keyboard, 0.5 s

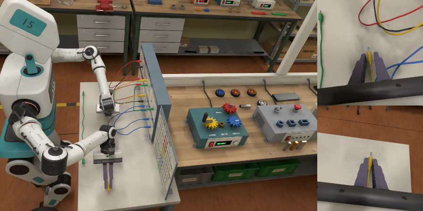R -81 1160 649, 10 82 -56, -98 0 -17, 11. L -149 1187 1149, -7 82 57, 99 0 12, 22. Base. Camera 1204, 9 68 72, 99 -13 0

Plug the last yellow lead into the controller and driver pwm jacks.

R> x11 L> a1 x22
